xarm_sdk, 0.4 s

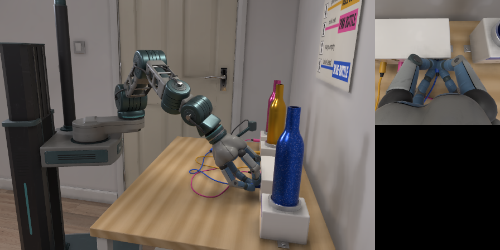R 591 -459 47, 62 -23 -75, -75 -47 -47, 9, tips 0 -11 153, 8 0 152, 0 17 156, -19 0 157. Base. Camera 298 -1216 409, 12 96 -24, 99 -12 2
arm.set_servo_cartesian([590.5, -459.3, 47.0, -148.1, -27.6, -73.9])
arm.set_gripper_position(50)
arm.move_thumb(0.0, -11.1, 152.8)
arm.move_index(7.5, 0.0, 151.7)
arm.move_middle(0.0, 17.3, 156.2)
arm.move_ring(-18.7, 0.0, 156.5)
base.move(0.0, 0.0, 0.0)

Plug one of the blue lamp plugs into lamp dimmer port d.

arm.set_servo_cartesian([590.9, -457.8, 47.3, -147.5, -28.3, -73.9])
arm.set_gripper_position(0)
arm.move_thumb(0.0, -9.8, 151.7)
arm.move_index(2.8, 0.0, 148.5)
arm.move_middle(0.0, 1.9, 147.9)
arm.move_ring(-1.4, 0.0, 147.6)
